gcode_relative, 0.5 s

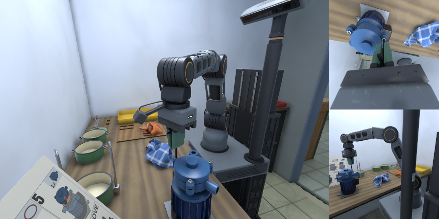R 399 329 236, 0 0 -100, 45 -89 0, 5. Base. Camera 510 679 445, -21 -93 -30, -97 23 -2

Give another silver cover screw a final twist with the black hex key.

G91 G1 X5.4 Y1.4 Z-0.7 A-1.4 B5.0 C7.1 S24.0
